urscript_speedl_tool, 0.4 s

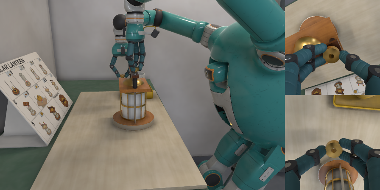R -95 236 1027, 0 100 0, 97 -1 24, 19, tips 0 -18 145, 12 18 146, -12 17 146. L -24 150 767, 0 100 1, -35 1 -94, 19, tips 0 18 145, 12 -17 146, -12 -18 146. Base. Camera 403, 0 31 95, 100 -1 0

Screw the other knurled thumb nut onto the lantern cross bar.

speedl(in_tool([-0.069, 0.010, -0.141, 0.00, 0.00, -1.89]), a=5) # right
rq_move(247) # right
set_thumb([0.000, 0.009, -0.005]) # right
set_index([0.000, -0.007, -0.003]) # right
set_middle([0.000, -0.007, -0.003]) # right
speedl(in_tool([0.000, 0.000, 0.000, 0.00, 0.00, 0.00]), a=5) # left
rq_move(248) # left
set_thumb([0.000, 0.000, 0.000]) # left
set_index([0.000, 0.000, 0.000]) # left
set_middle([0.000, 0.000, 0.000]) # left
set_base([0.000, 0.000, 0.000])
